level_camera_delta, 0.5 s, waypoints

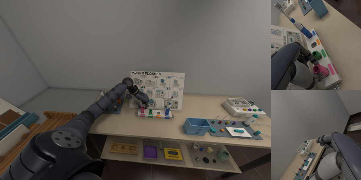R 550 277 -127, -14 21 97, 99 -3 15, 96, tips 15 -12 123, 21 106 124, 4 106 125, -13 107 122, -28 104 102. L 54 493 458, 0 100 -1, -100 0 9, 8, tips 15 -30 124, 16 -62 125, 7 -45 63, -10 -43 56, -22 -42 51. Base. Head 36 36. Camera 566, 0 59 81, 100 0 0

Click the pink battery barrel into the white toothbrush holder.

R500499499 L500505500502497499492t505462481i507537480m500500500r500500500l500500501 B500500500 E500500
